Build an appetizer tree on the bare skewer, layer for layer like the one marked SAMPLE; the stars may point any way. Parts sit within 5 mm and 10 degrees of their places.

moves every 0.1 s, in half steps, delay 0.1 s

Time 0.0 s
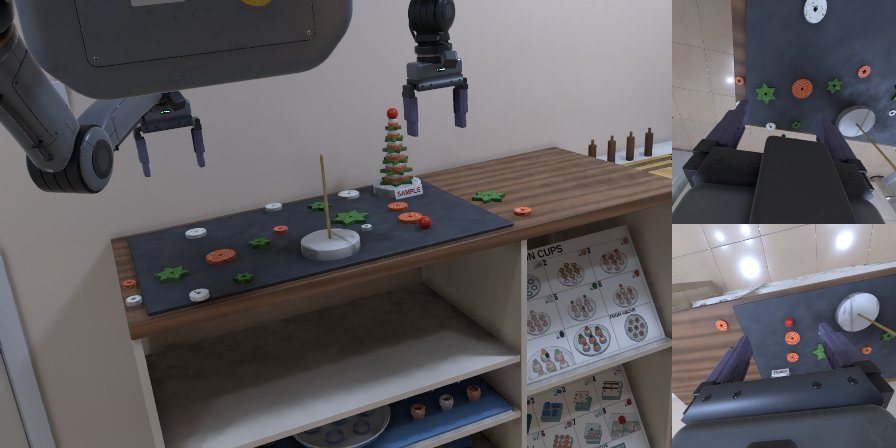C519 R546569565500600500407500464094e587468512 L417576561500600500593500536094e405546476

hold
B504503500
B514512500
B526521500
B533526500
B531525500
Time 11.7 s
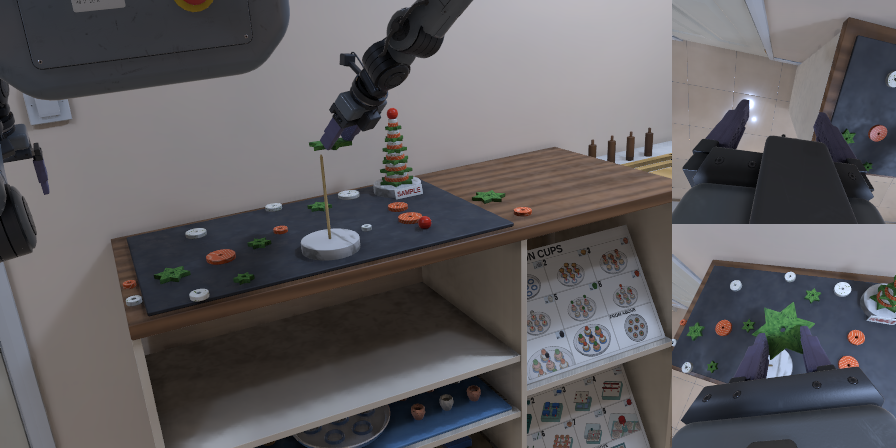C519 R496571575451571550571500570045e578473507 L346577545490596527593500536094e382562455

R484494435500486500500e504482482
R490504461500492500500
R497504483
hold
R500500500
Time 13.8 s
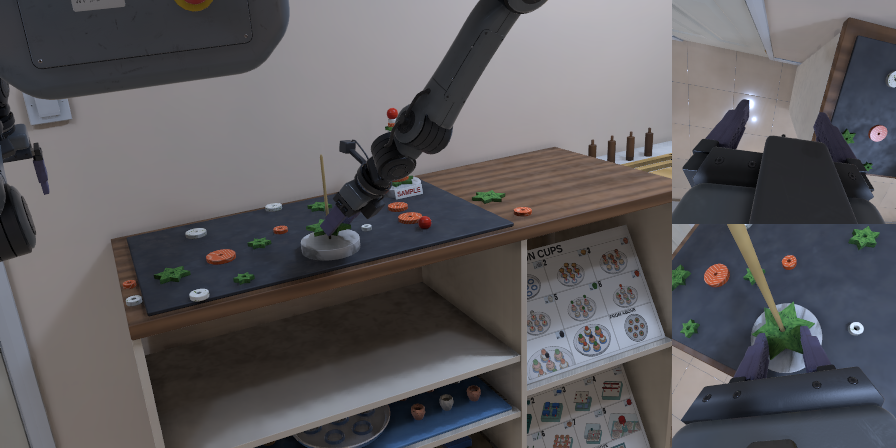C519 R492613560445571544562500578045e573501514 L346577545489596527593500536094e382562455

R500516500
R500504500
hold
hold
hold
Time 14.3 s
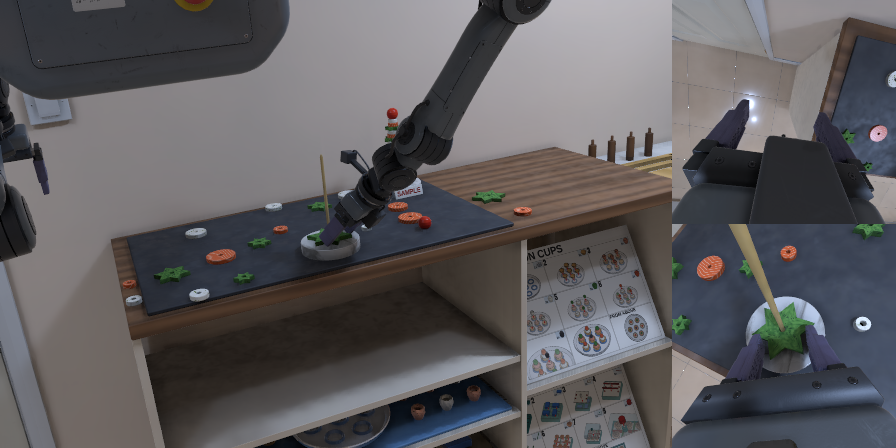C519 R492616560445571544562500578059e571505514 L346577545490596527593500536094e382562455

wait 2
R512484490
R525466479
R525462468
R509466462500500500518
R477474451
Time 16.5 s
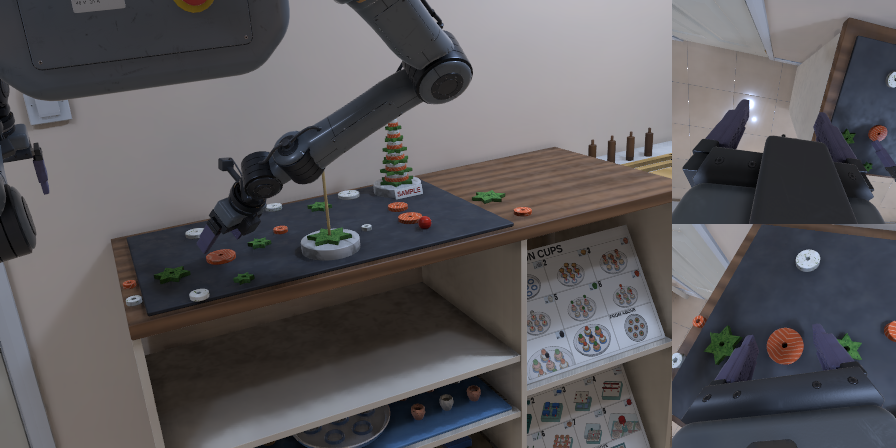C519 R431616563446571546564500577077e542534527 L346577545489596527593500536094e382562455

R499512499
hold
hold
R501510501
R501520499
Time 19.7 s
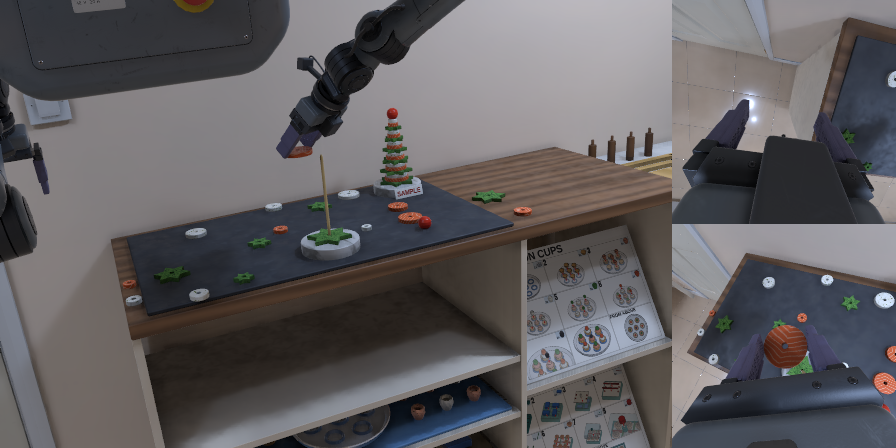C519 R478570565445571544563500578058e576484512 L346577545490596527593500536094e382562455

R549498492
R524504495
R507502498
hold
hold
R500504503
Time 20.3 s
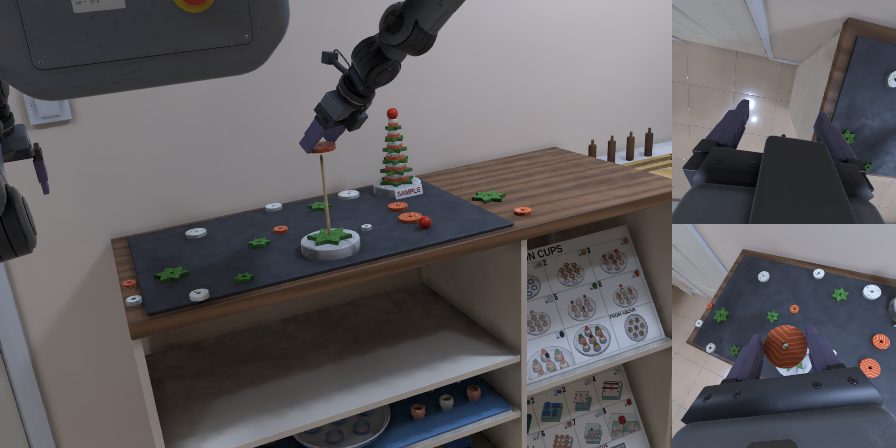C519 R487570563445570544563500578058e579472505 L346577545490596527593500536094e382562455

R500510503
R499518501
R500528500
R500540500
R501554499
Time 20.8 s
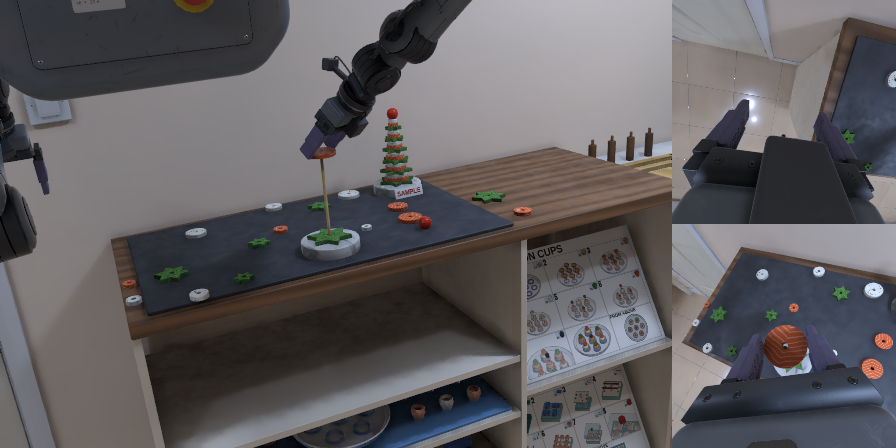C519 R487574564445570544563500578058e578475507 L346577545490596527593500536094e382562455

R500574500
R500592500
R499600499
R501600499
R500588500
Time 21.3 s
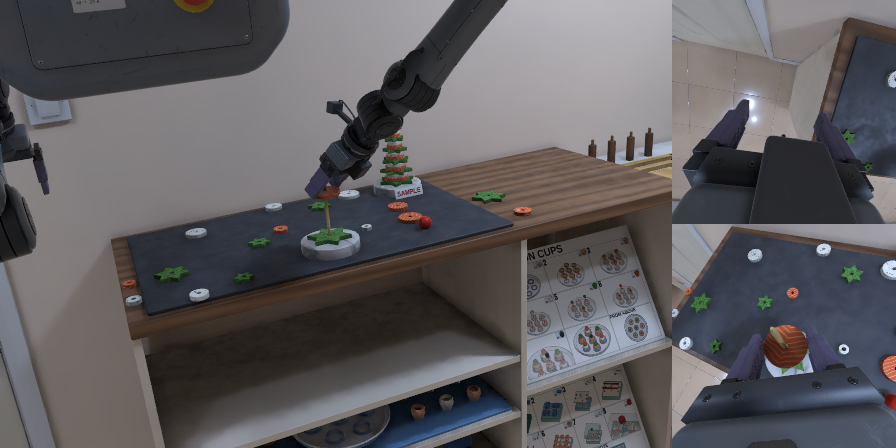C519 R487595564445570544563500578058e575492513 L346577545489596527593500536094e382562455

R500572500e479550516
R500550500
R501532501500500500514
R501516499
hold
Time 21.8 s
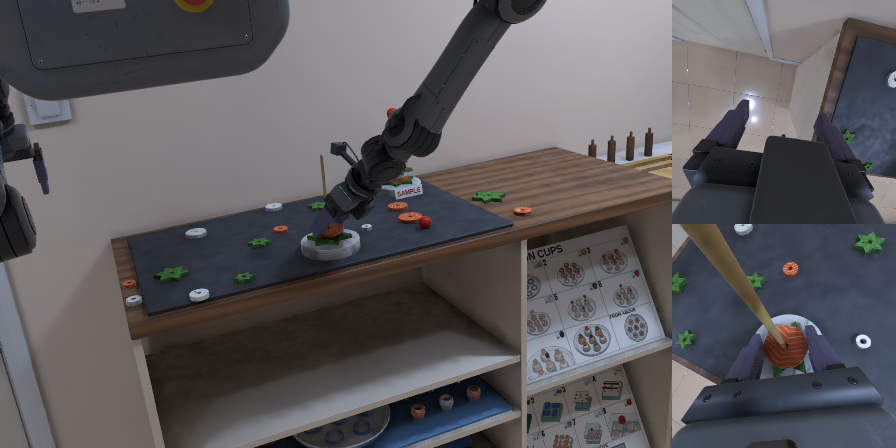C519 R487613564444570544563500578058e570505516 L346577545489596527593500536094e382562455

R500500500
hold
hold
hold
hold
R514482488
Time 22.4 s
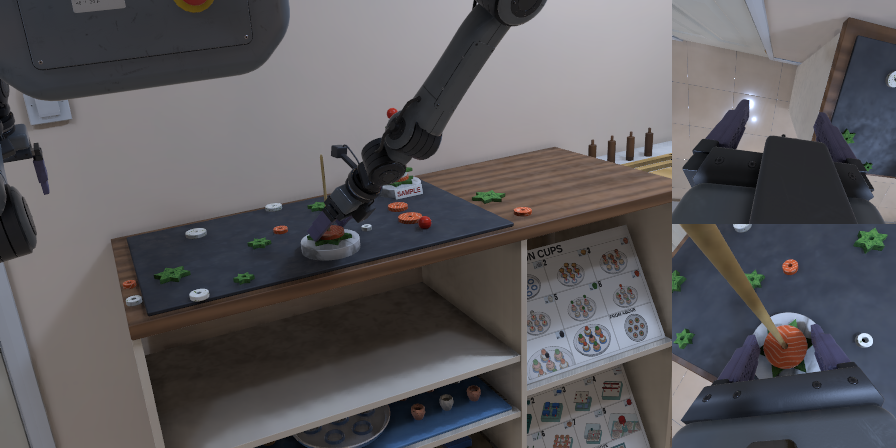C519 R487614564444570544563500578072e570505516 L346577545490596527593500536094e382562455

R531464479
R546456486500502500500
R553456506500506500500
R559458537500510500500
R563464565500512500500
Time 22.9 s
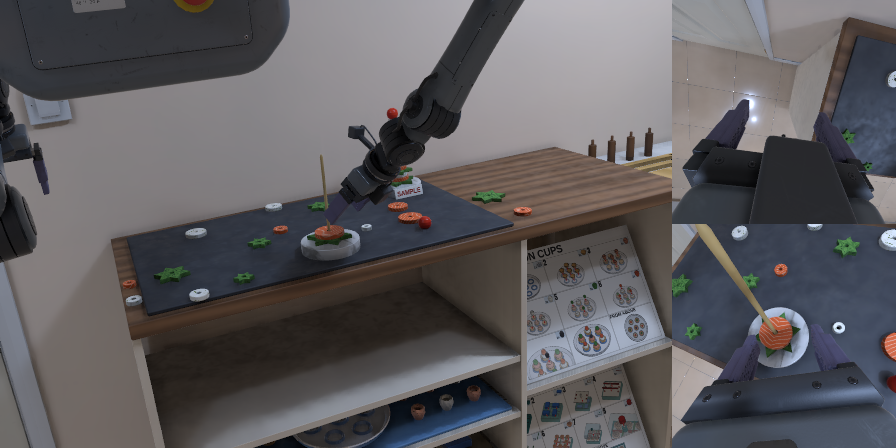C519 R498604562446571546565500576072e575494513 L346577545490596527593500536094e382562455

R555476588500516500500
R540486598500518500500
R523494604500520500500
R512500607500522500500
R499508609501524499500
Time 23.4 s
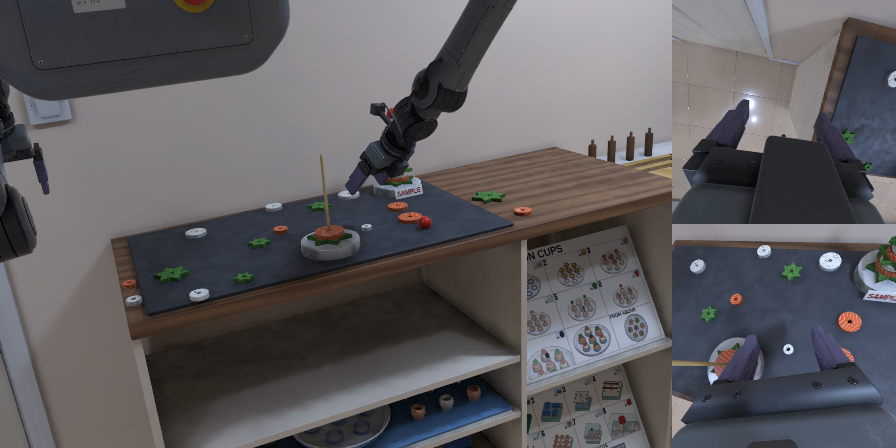C519 R509599588454570554577500564072e575491513 L346577545490596527593500536094e382562455

R492512608501524499500
R483518605499526499500
R479520604499526499500
R476524601500526500500
R476528598500526500500e432556551
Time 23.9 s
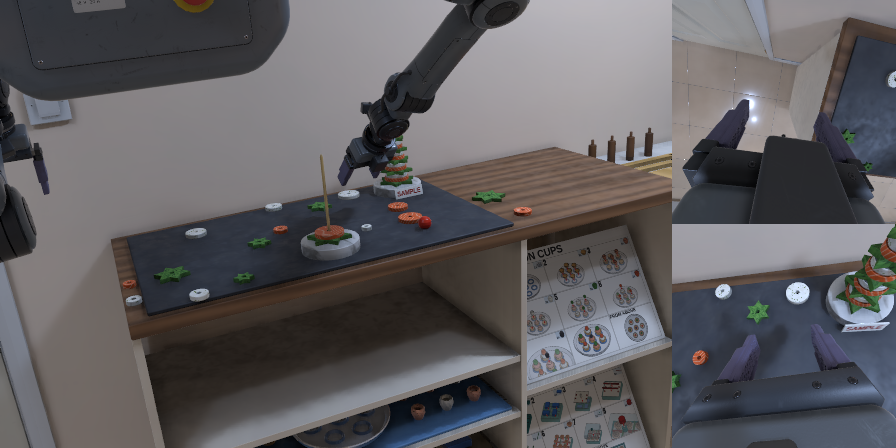C519 R506603618468571563590500544072e565506524 L346577545489596527593500536094e382562455

R476532598501524499500e421554555
R476534598501522499500
R483542591501522499500
R491544579501518499500
R496534551500512500500
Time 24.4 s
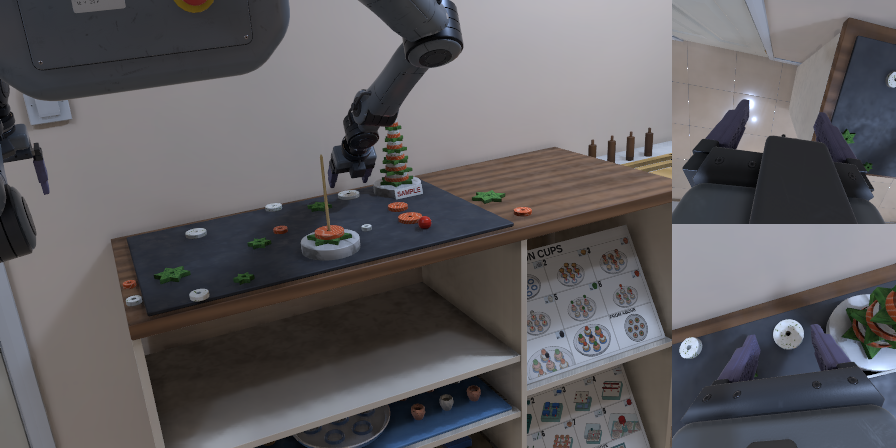C519 R500613645483571569597500524072e542521538 L346577545489596527593500536094e382562455

R501522523
R504512504500502497500
hold
hold
hold
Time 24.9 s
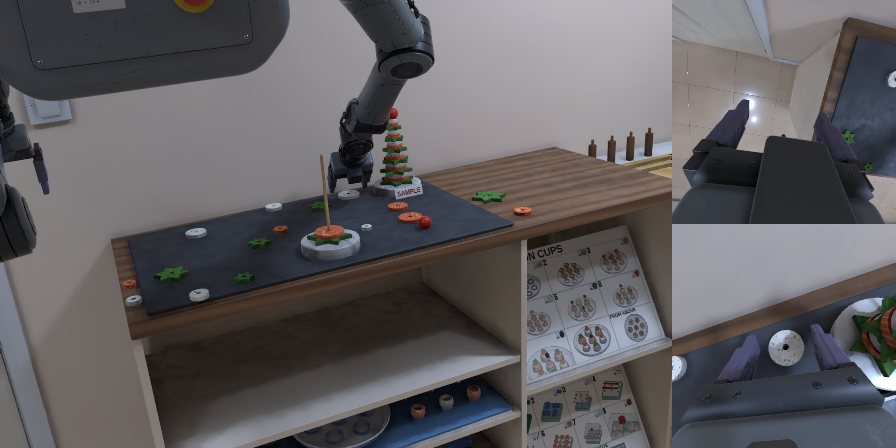C519 R500618649486571569598500520072e530526542 L346577545489596527593500536094e382562455

R500512500
R500520500
R499520499
R501512501
R500506500
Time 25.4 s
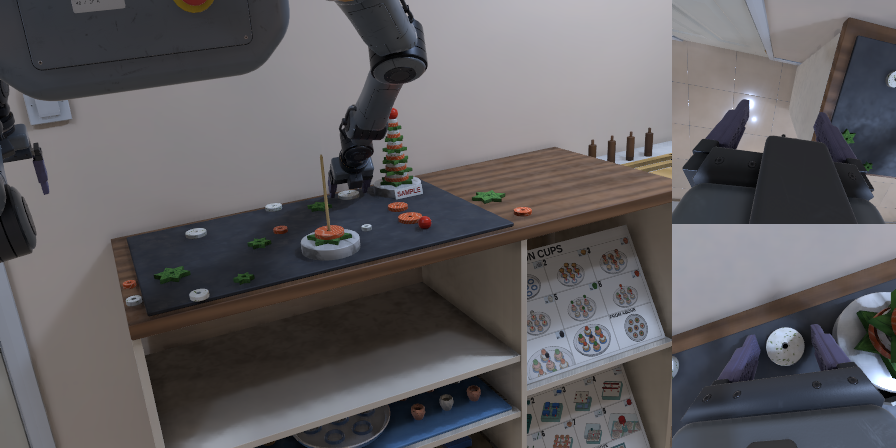C519 R500621649486571569598500520072e527527542 L346577545490596527593500536094e382562455

hold
R501500499500500500477
hold
hold
hold
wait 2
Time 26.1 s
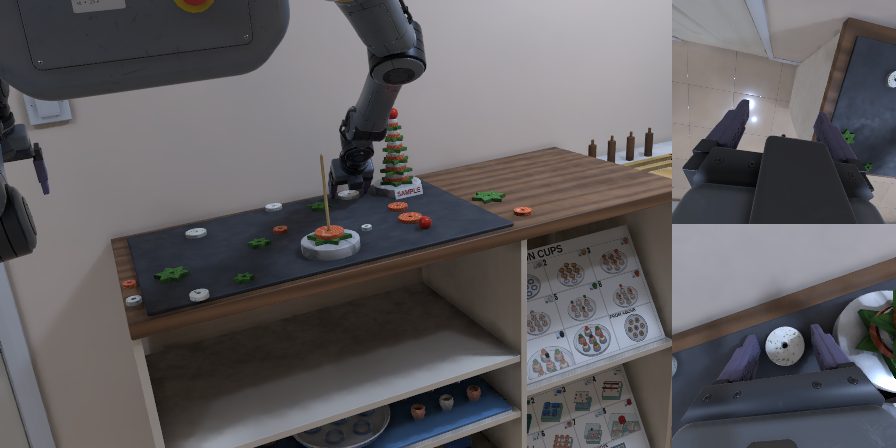C519 R500621649486571569598500520066e527528542 L346577545490596527593500536094e382562455

hold
hold
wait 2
R500478500500498500500
R500452494500494500500
R502432474500488500500
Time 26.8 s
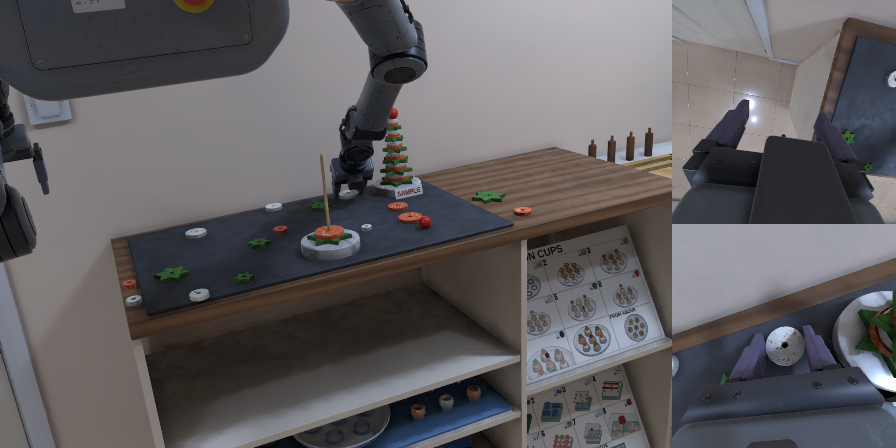C519 R500620649486571569598500521053e529527542 L346577545489596527593500536094e382562455

R500422448500480500500
R498426424499476501500
R495434415499476501500
R490442408499474501500
R489446404500474500500
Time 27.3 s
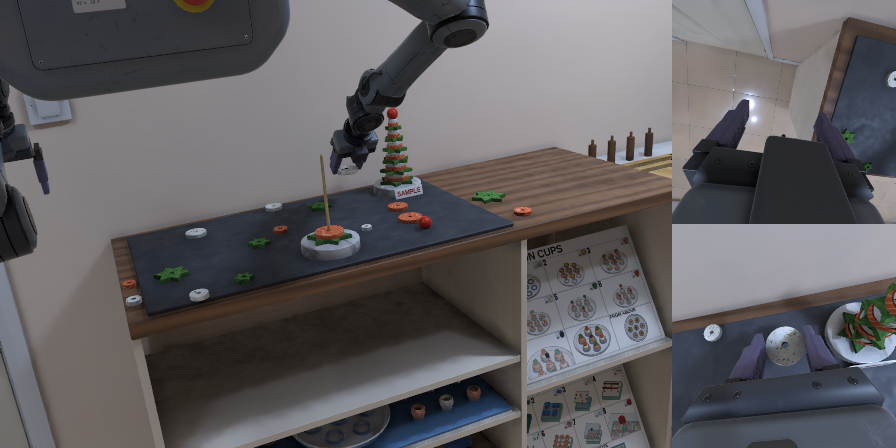C519 R500600634474571566593499537053e554512533 L346577545490596527593500536094e382562455

R489448404501474501500
R487450403499474501500
R485450403499476501500
R483452401499476501500
R482454400499476501500
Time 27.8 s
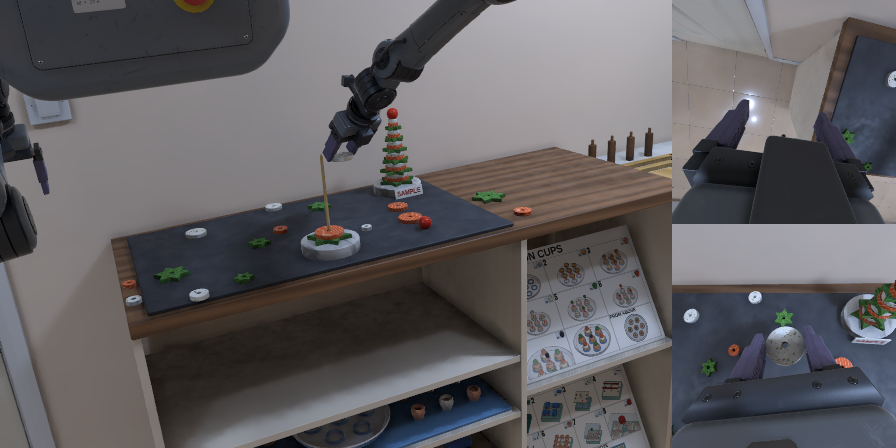C519 R497585607460571558582499557053e570496521 L346577545490596527593500536094e382562455

R482454400500478500500
R480458399500480500500
R477460399499480501500
R476466400499482501500
R479472406500486500500
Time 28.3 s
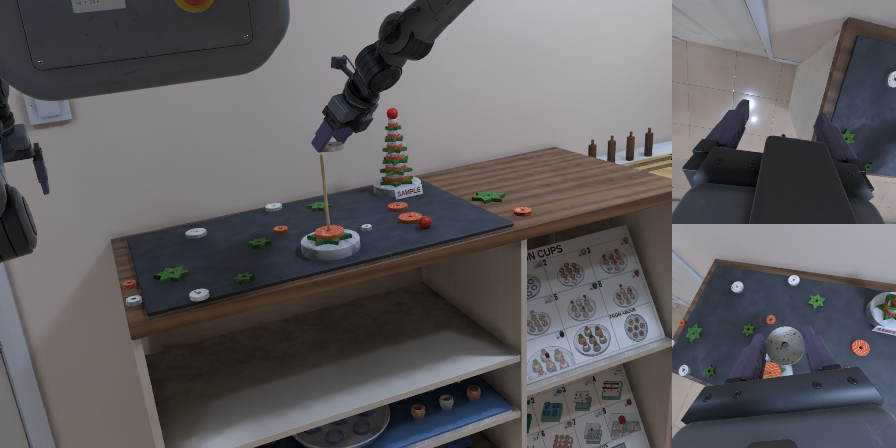C519 R491573579449571549569500573053e577479509 L346577545490596527593500536094e382562455

R484486433501490501500
R489498462499494501500
R492502485
R498502496
hold
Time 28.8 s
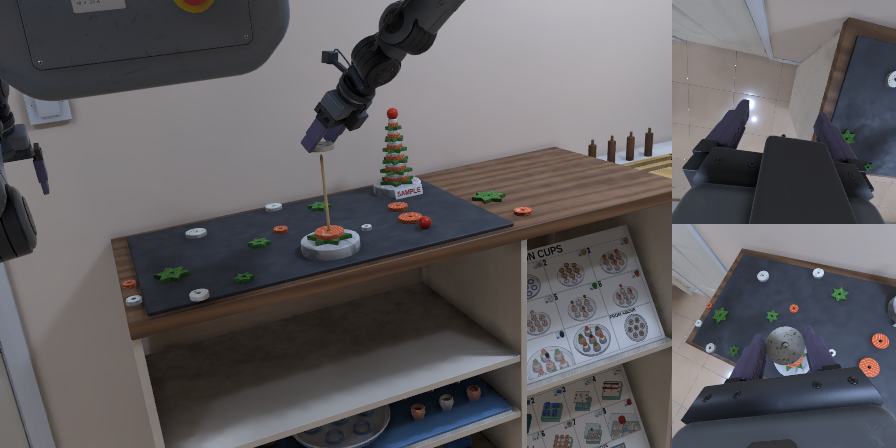C519 R488569563445571544563500578053e579473505 L346577545490596527593500536094e382562455

hold
hold
R500504500
R499510501
R499518501
R500526500
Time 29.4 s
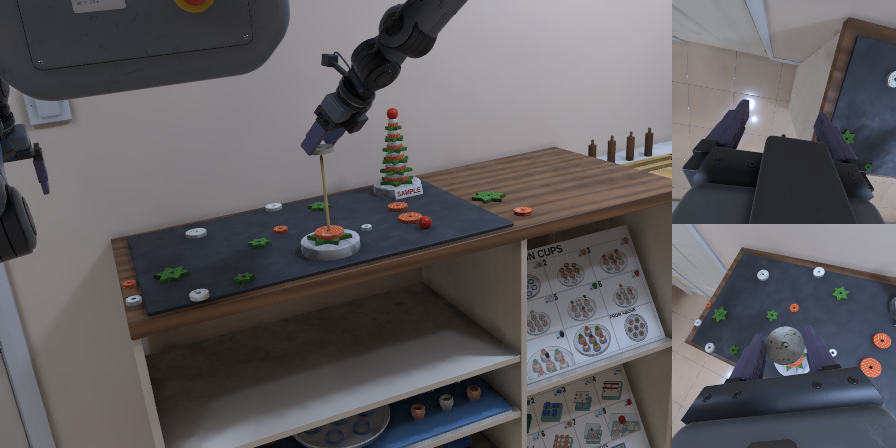C519 R487571563445571544563500578053e579474505 L346577545490596527593500536094e382562455

R501538499
R500552500
R500572500
R500586500
R500594500
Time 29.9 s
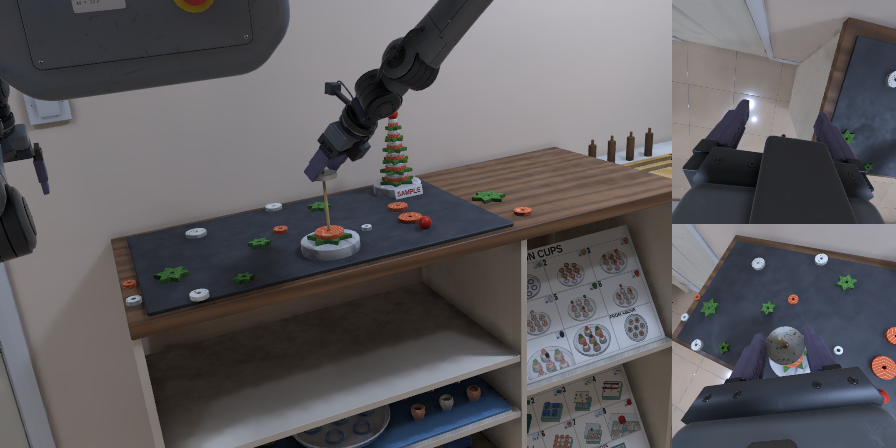C519 R487586563445571544563500578053e577483510 L346577545489596527593500536094e382562455

R500594500
R500582500
R501568499
R501548499e485532513
R500530500500500500514
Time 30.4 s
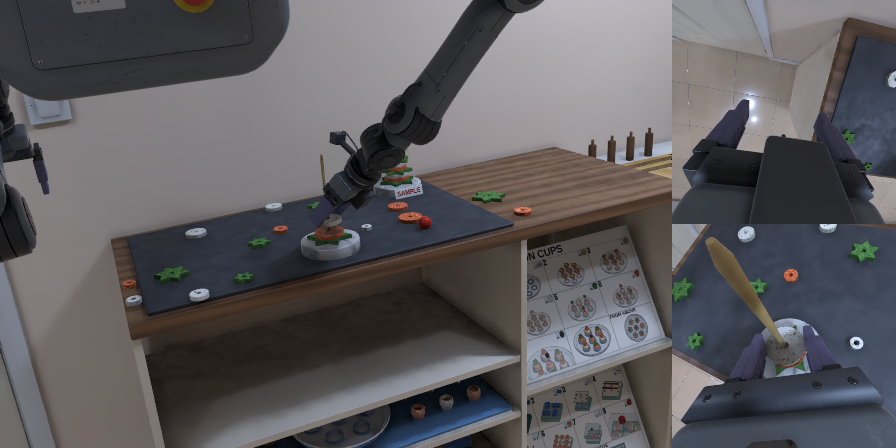C519 R487609563445571544563500578053e572500515 L346577545489596527593500536094e382562455

R500514503
hold
hold
hold
hold
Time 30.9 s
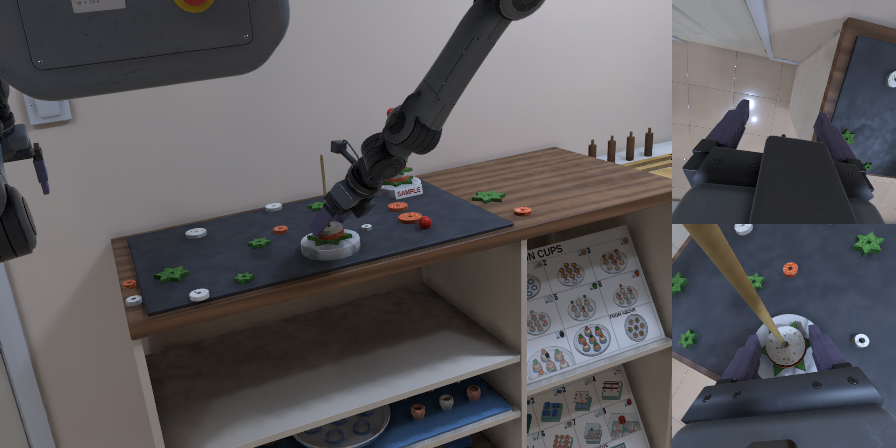C519 R488612563445571544563500578067e571503517 L346577545490596527593500536094e382562455

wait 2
R514482488
R529464478
R546460480500504500500
R558464491499510499491
R575476513497514497500
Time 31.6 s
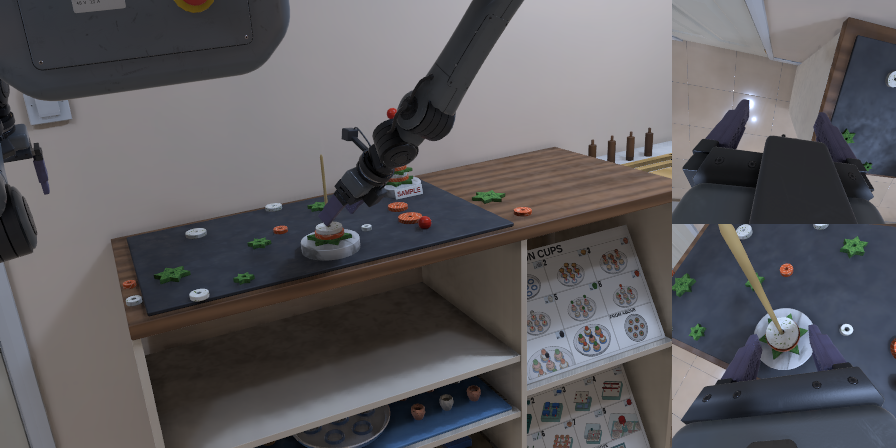C519 R495604560446571545565500576067e574495513 L346577545490596527593500536094e382562455

R589490537497518497500
R592502551497522497500
R589510560497522497500
R587514563497524497500
R587514565496526496500
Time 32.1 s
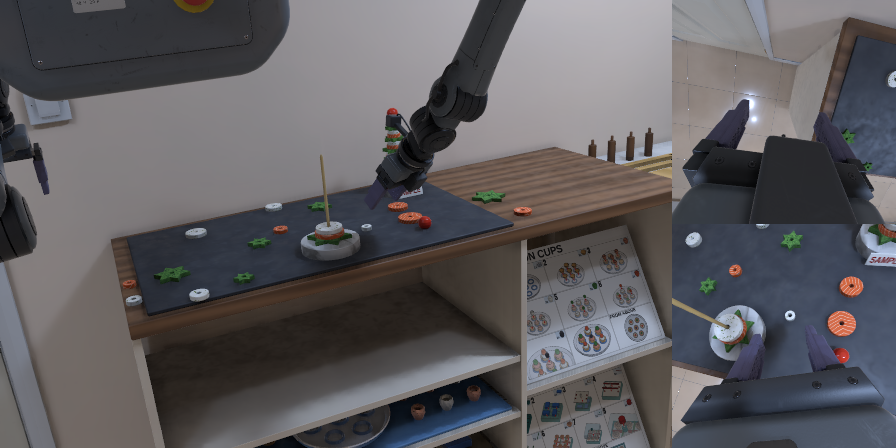C519 R519604572457574552578501563058e577486510 L346577545490596527593500536094e382562455

R584514568496526496500
R583516570496524496500
R581516568496524496500
R581516568496526496500
R581516568494526497500
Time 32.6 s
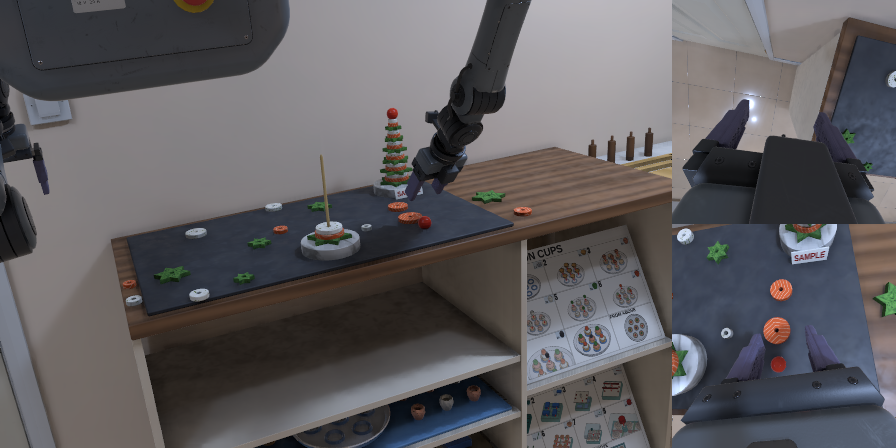C519 R543608591473577557591500542058e576489512 L346577545489596527593500536094e382562455

R581516568496524499500
R583516567497524497500
R585518564496524496500
R584518563496522499500
R584520560496518499500e463546536
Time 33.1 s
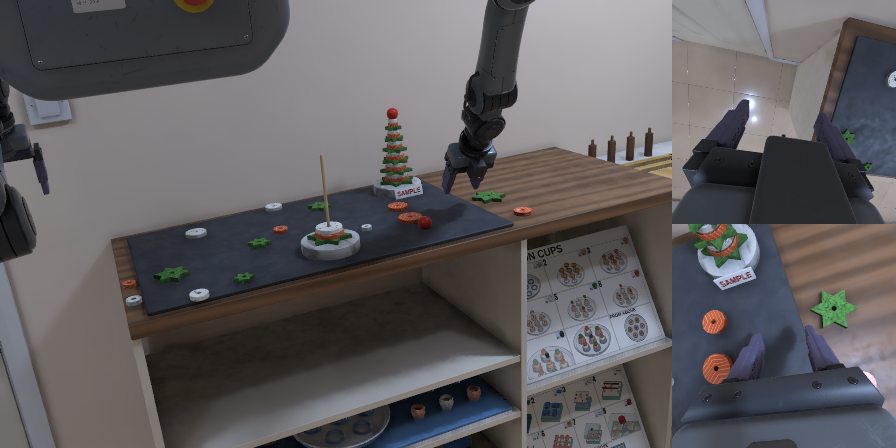C519 R566613610487580559598500521058e571499517 L346577545489596527593500536094e382562455

R581526549496516499500
R572530540499514499500
R547530520499510499500
R519520507
R504510501500502497500
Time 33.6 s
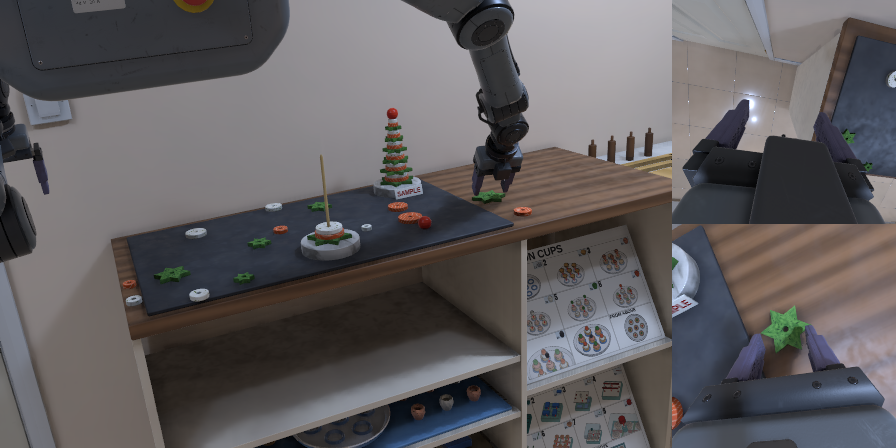C519 R583620620494582557600501508058e559514527 L346577545489596527593500536094e382562455

hold
R500500500
hold
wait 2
R500510500
R499520501
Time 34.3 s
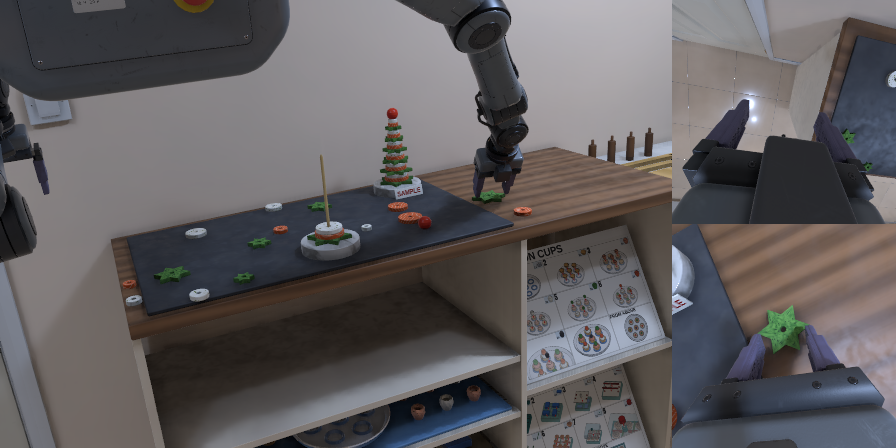C519 R584620620496582557600500508058e558515527 L346577545490596527593500536094e382562455

R497520500
R500512500
R503506500
hold
hold
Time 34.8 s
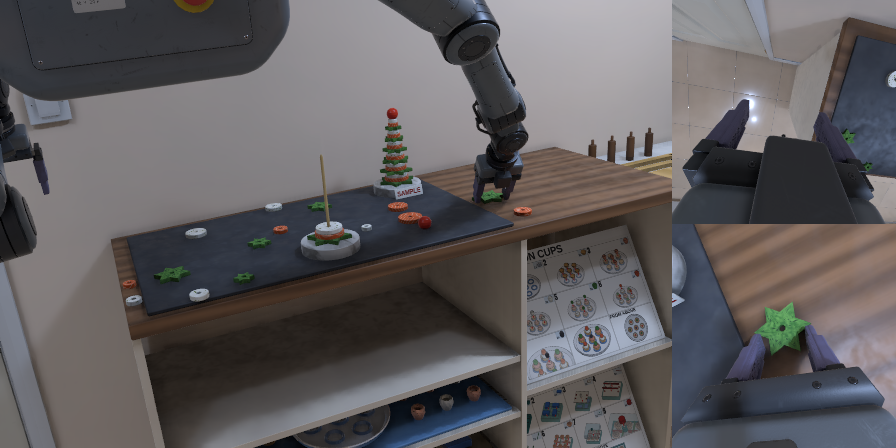C519 R584624620496582557600500508058e554520529 L346577545490596527593500536094e382562455

R500500500500502500478
hold
R500500500500500500500
hold
hold
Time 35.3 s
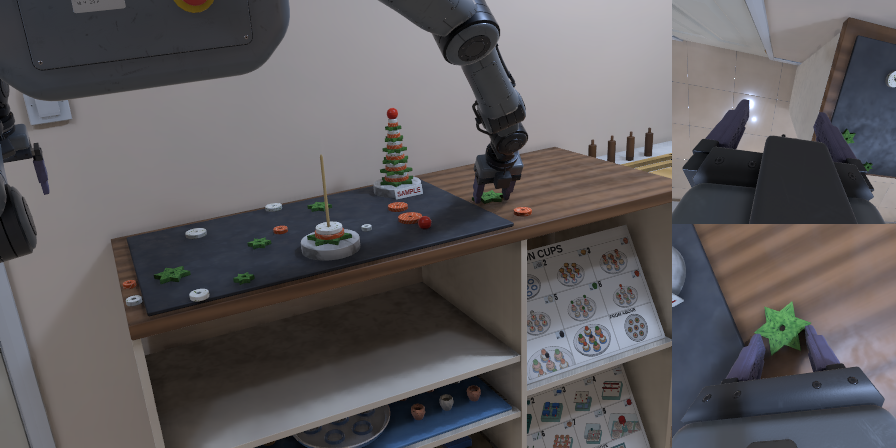C519 R584624620496582557600500507051e554520529 L346577545490596527593500536094e382562455

hold
hold
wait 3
R499480499500498500500
R494456497500496500500
R481436488500490500500
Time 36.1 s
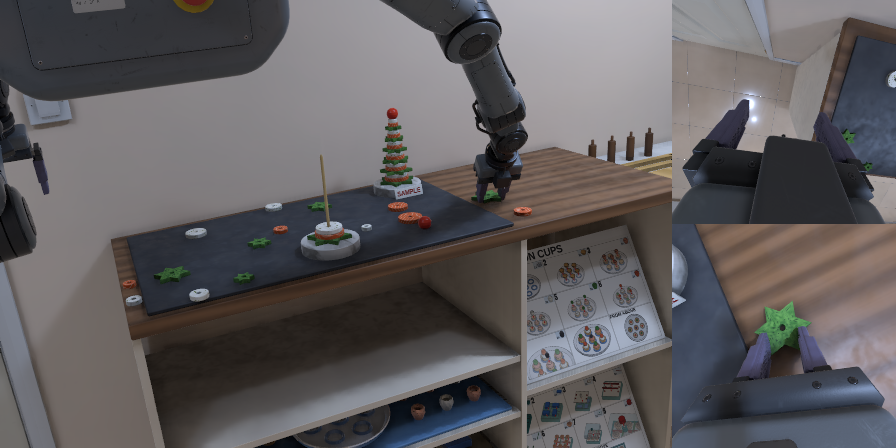C519 R583623620495582557600500508040e556517528 L345577545489596527593500536094e382562455

R457430476499484501500
R438432464499482501500
R428438457500478500500
R424444453500478500500
R421448450500476503500
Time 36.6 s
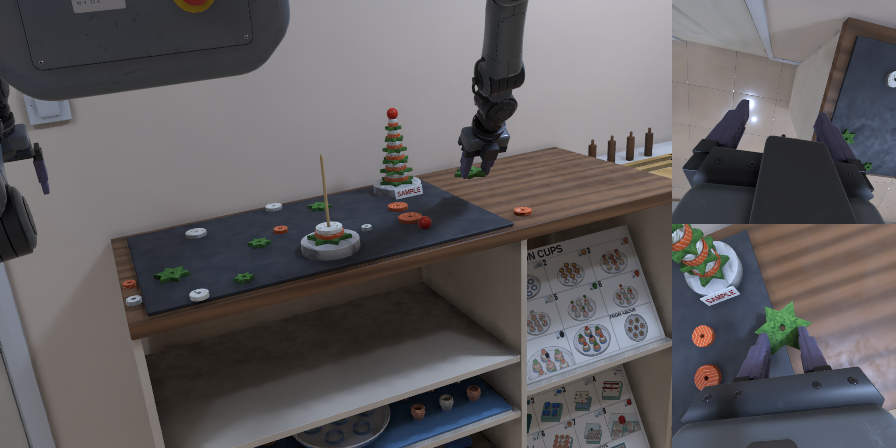C519 R571605612488582556598499522040e572495518 L346577545490596527593500536094e382562455

R416452449500476503500
R418454447499476501500
R416456446499476501500
R416458446500476500500
R416460446500476500500
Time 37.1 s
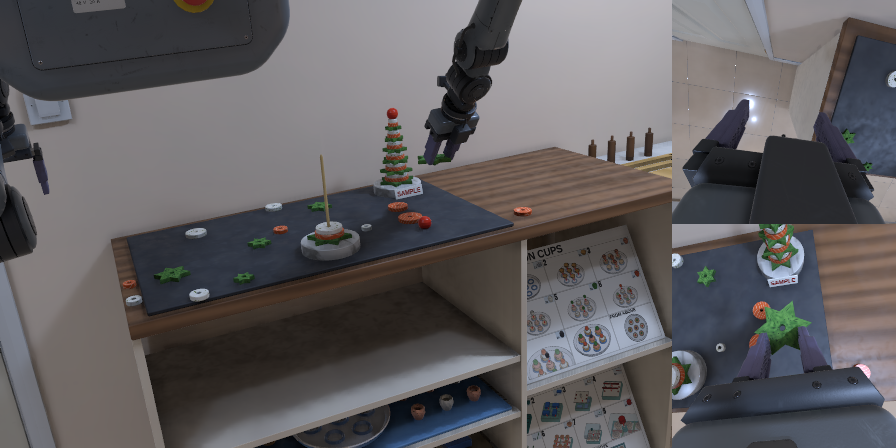C519 R548591598476582552591500542040e578480509 L346577545490596527593500536094e382562455

R416460446499476501500
R418462444499476501500
R418462444500478500500
R416464443500478500500
R416466443499480501500e505488483
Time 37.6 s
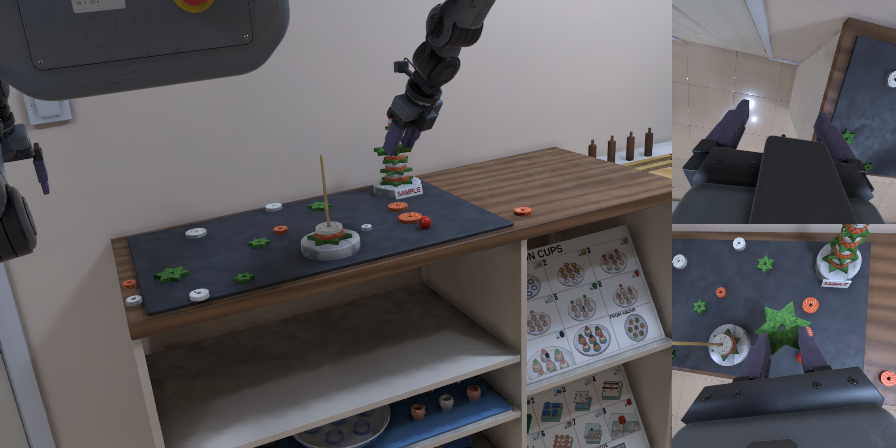C519 R525580582465582546579499561040e579471503 L346577545490596527593500536094e382562455

R416466443499482501500
R416468443500482500500
R418476441500482500500
R421482444499486501500
R438490458499490501500
